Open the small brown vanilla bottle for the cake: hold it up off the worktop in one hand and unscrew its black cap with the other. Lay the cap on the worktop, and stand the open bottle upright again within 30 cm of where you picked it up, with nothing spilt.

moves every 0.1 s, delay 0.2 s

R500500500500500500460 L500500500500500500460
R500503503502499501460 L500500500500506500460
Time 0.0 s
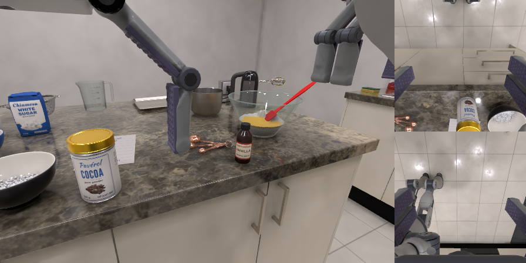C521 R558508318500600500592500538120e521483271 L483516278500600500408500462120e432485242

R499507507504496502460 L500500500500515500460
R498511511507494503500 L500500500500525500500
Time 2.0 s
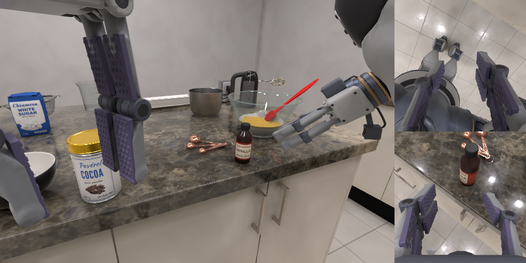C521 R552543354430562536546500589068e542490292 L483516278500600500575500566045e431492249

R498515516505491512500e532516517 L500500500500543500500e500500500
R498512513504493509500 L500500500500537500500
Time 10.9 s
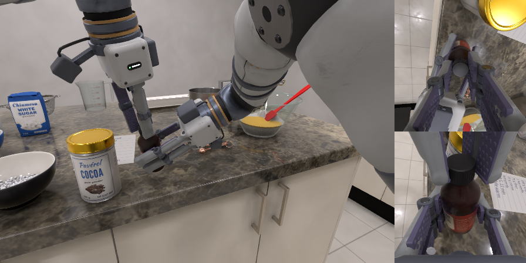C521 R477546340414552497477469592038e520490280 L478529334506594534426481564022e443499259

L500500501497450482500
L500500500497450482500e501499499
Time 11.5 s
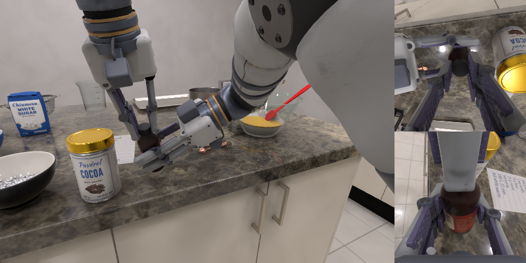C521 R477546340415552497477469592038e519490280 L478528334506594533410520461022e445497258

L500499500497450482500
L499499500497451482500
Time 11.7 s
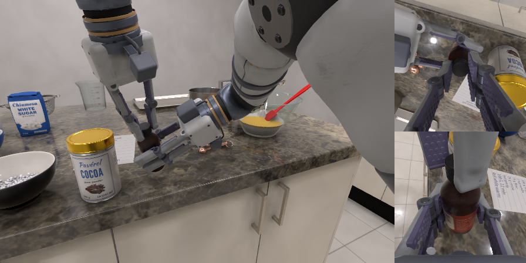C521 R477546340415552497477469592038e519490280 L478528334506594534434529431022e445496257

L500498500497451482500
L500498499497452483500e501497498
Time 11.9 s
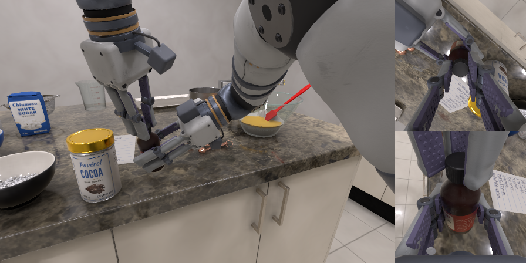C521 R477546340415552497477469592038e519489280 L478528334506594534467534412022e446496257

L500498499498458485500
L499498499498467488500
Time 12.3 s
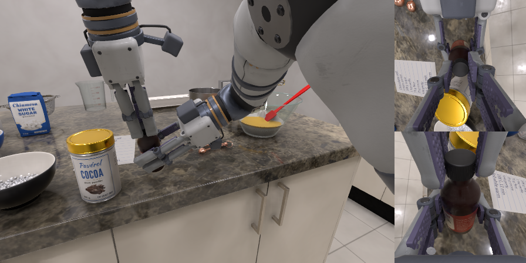C521 R477547340415552497477468592038e519490280 L477528334506594534532530410022e446495256

L500500500500499500500
hold
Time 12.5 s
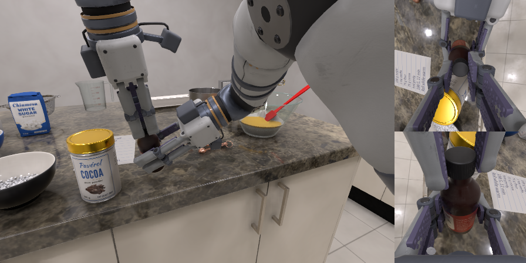C521 R477546340415552497477468592038e519490280 L478527333506594534538530412022e446494256

hold
R500502501 L500493498500502501500
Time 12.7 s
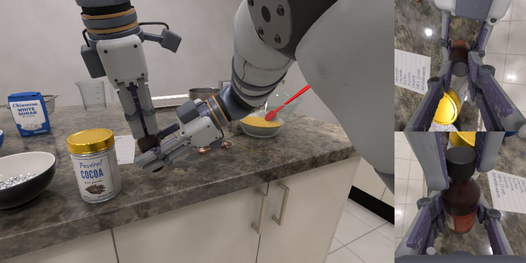C521 R477546340415552497477468592038e519490280 L477527334506594534538529412022e447494256

R500504502 L501487497501504501500
R501506502 L504489500502509502500
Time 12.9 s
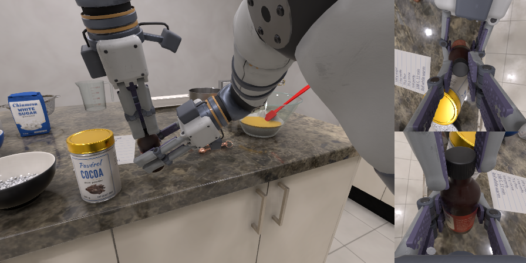C521 R477547340415552497477468592038e519490280 L478525333506594534536530412022e447494256

R502506502 L507495504502513504500
R507503505499502501500 L508501508503515505500
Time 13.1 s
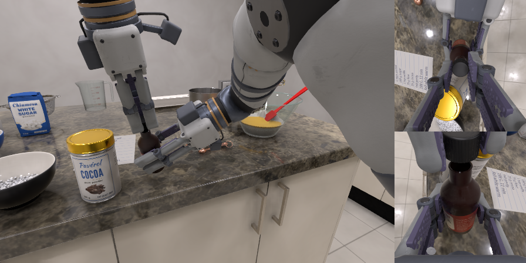C521 R477548341415552497477468592038e520490281 L478524333507593535531531410022e448494255

R515501509497504502500 L509504510504516505500
R524500513496506502500 L508507510504516505500
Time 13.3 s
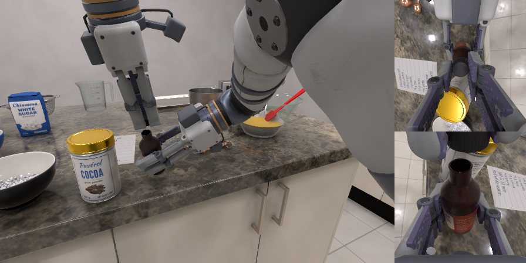C521 R478549341414551497479469593038e520491282 L480524335507593536520534408022e450495256

R531499517495508503500 L508511510504516505500
R535499520494510504500e519501514 L509519510504516506500
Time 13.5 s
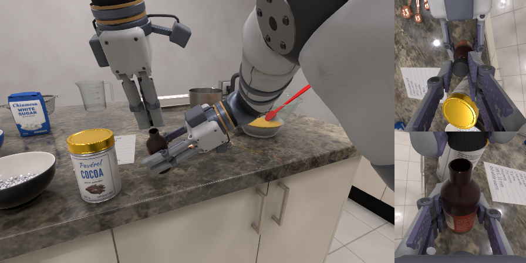C521 R483549344413550499483471594038e524490285 L482525337508592538507537407022e451496257

R537500521494510504500e520503515 L509528509504515505500e489508506
R537500520494510503500e522503514 L506538507503511504500e483509505
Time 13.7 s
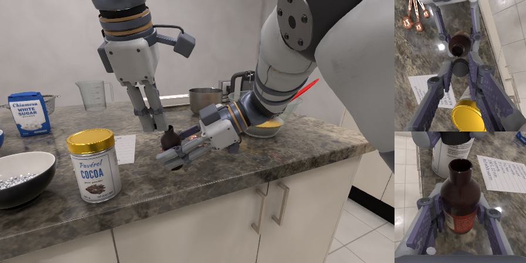C521 R491549348412547504491475596038e528491288 L484529339509592539494540408022e451497258

R537500519494510503500e522503512 L503544504502507502500e482509505
R538499519494511503500e522503512 L502543502e485509505
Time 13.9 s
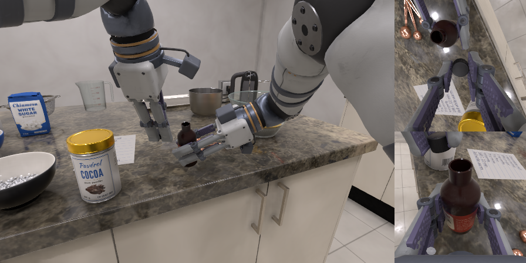C521 R501549354411545509500481598038e533491291 L485540341509591541483542411022e447499260

R538500520493511503500e522504512 L501539502500502500500e489510505
R538500521493511502500e522506511 L501533502e493509505
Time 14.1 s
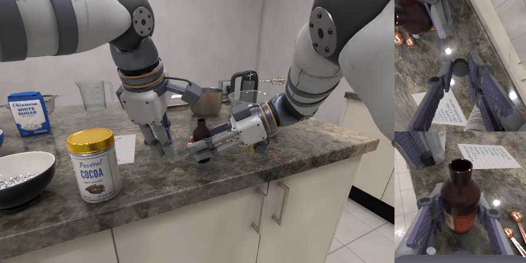C521 R507549357411543513507484599038e538492294 L486547341510591541482542411022e444501261

R538501521494511502500e522507510 L500528502e496509505
R536501520494510502500e521507510 L500520502e497508503
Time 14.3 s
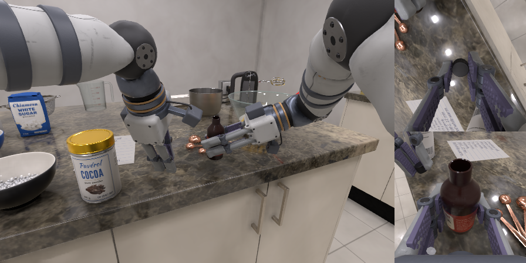C521 R516549361411543517515490598038e543493296 L486555342510591541481542411022e443504262

R533502518494510502500e519508510 L500515501500500501518
R526508514496508501500 L500510501
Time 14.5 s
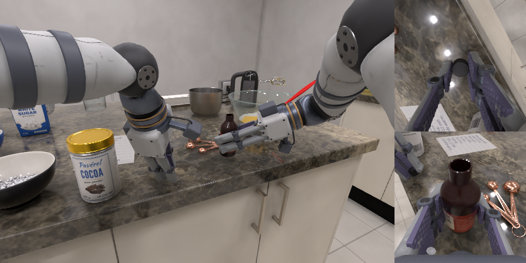C521 R524549366412542522522495597038e548495298 L486559342510591541481542411022e442505263

R516513508498505500500 L500504500500500500500
R507513504499503500500
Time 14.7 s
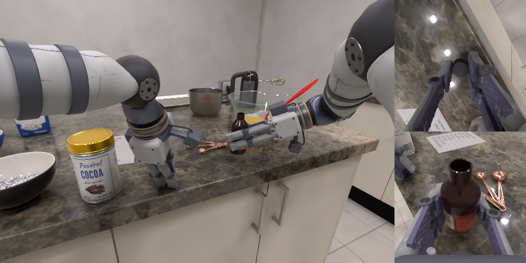C521 R530551369413542526528499596038e551497300 L486562342509591541480542411022e442506263

R502511501
R500507500 L500501499500500500500
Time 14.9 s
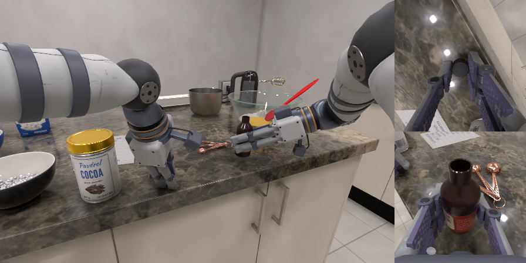C521 R532554370414542527530500595038e552498301 L486561343510591541481542412030e442506263

hold
hold
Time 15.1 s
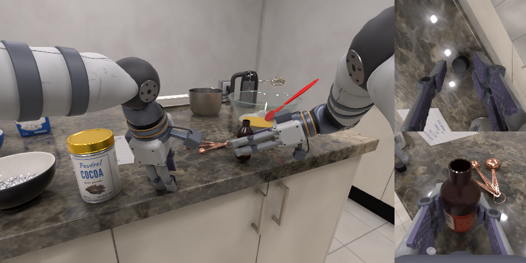C521 R532555370414542528530500595038e552499302 L486561342510591541481543412039e442506263

hold
hold
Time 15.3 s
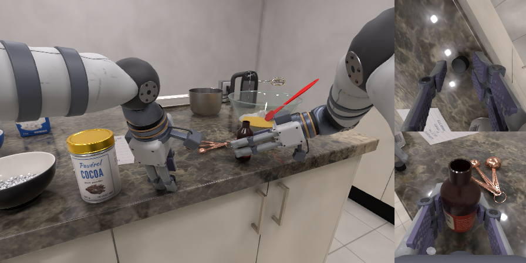C521 R532556370414542528530500595038e552499302 L486561342510590541481543412039e442506263

hold
R499502500 L500497498
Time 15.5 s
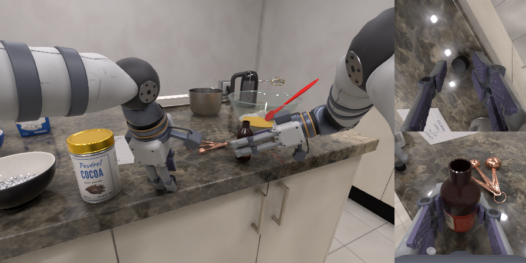C521 R532555370414542528530500595038e552499302 L486561342510591541481543412039e442506263

R499504500 L499492496
R500504500 L499486494
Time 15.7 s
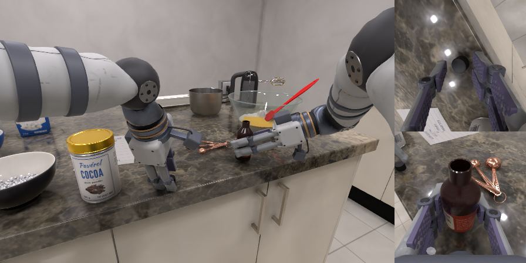C521 R531556370414542528530500595038e552499302 L486561342510591541481542411039e442505263

R501504500500500500529 L499485493
L499487494
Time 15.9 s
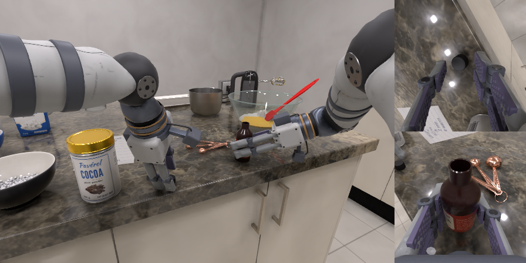C521 R531557370414542527530500595038e553500302 L486558341510590541481543412040e441504262

R500501500 L499490495
R500501500 L499495497
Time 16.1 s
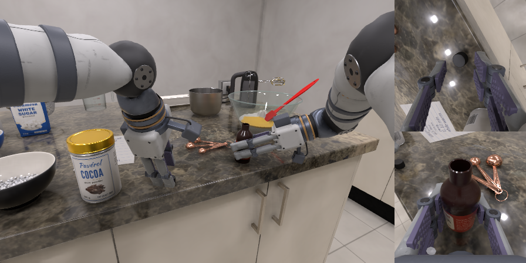C521 R531557370414542527530500595038e553500303 L485555340510590542481543412040e441502261

hold
hold
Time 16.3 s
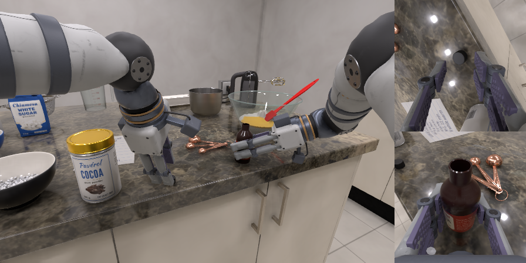C521 R531558370414542527530500595061e553500303 L485554339510591541481542412040e440501260

hold
hold
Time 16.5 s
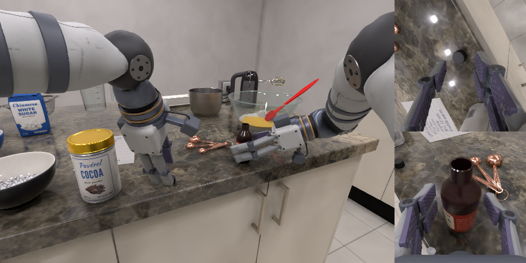C521 R531558370414542527530500595068e553500303 L485554339510591541481542412040e440501260

hold
R509499497 L502496497500500500503
R520496494 L504491492500500500505
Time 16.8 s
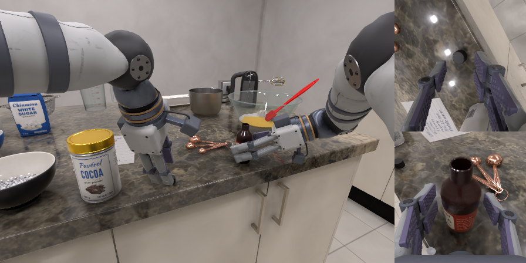C521 R532558370414542527530500595068e553500303 L485554339510591541481542412040e440501260

R530492490 L506485486
R535490489e517497497 L507482483500500500508
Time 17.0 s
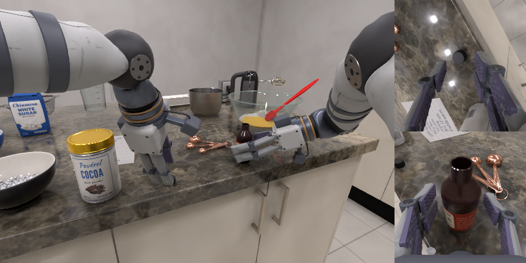C521 R536557369414542528530500595068e555499302 L486552337510590541481543412040e440499259

R537485489e518497496 L507481482
R536482489e520495494 L507481483
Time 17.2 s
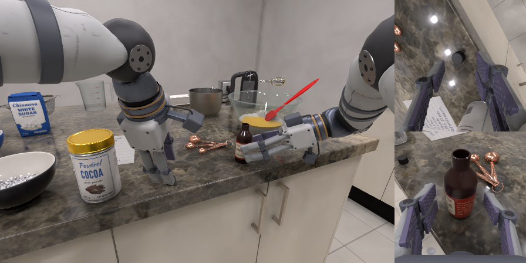C521 R541555367414542528530500595068e559498301 L487549335510590542481543412047e440496256

R528484491e517496495 L506485487
R519489494 L504490491
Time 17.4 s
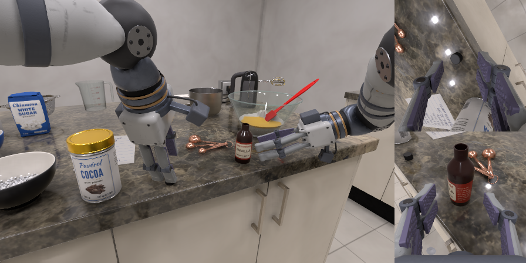C521 R549552364414542528530500595068e563497300 L489545330510590542481543412048e440493254

R510495497 L501497496
hold
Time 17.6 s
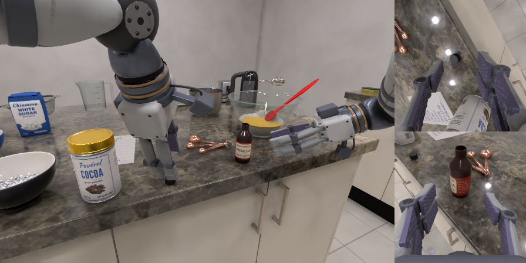C521 R556548362414542528530500595068e566497299 L490542328510590542481543412048e440492253

hold
L500500500
